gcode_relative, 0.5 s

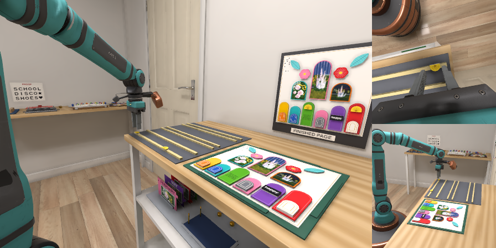R 603 15 46, 0 0 -100, 57 82 0, 40. Base. Camera -111 -457 249, 93 29 -23, 30 -95 1

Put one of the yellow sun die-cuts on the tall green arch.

G91 G1 X-0.4 Y0.5 Z-8.6 A-0.3 B0.1 C0.2 S40.0
